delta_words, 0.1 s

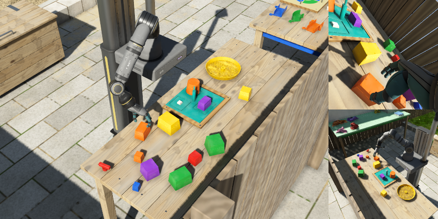R -122 1253 1228, 0 100 0, 92 0 -40, 53, tips 13 6 104, 18 72 105, 3 72 105. Base. Camera 1335, -1 69 72, 100 2 0

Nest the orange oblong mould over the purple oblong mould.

R left 1 down 5 tipaway 0 open 1t500500500i500500500m500500500 B500500500
